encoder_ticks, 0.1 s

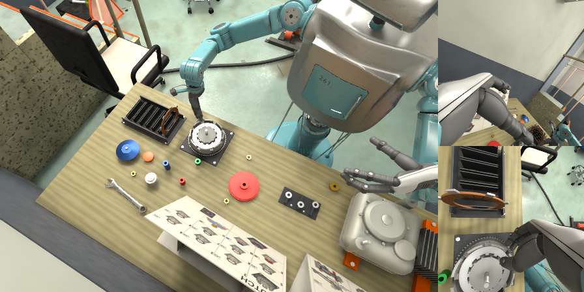R joints 32 55 -15 103 64 -107 144, 464 -376 94, 31 57 -77, -44 -63 -64, 25, tips 15 27 125, 24 67 125, 6 67 125. L joints 55 29 5 118 83 -82 68, 481 153 464, -8 -96 -26, -99 10 -7, 96, tips 15 12 123, 21 -106 124, 4 -106 125. Torso joints 261. Base. Camera 855 53 977, -34 -28 -90, -63 78 -1
2416,2669,1876,3219,2779,835,3684,25,15,27,125,24,67,125,6,67,125,2675,2375,2100,3393,2994,1117,2826,96,15,12,123,21,-106,124,4,-106,125,261,0,0,2048

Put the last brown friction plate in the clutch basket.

2419,2674,1869,3220,2782,841,3683,23,15,30,125,24,64,125,6,65,125,2674,2375,2100,3393,2994,1117,2825,96,15,12,123,21,-106,124,4,-106,125,262,0,0,2048
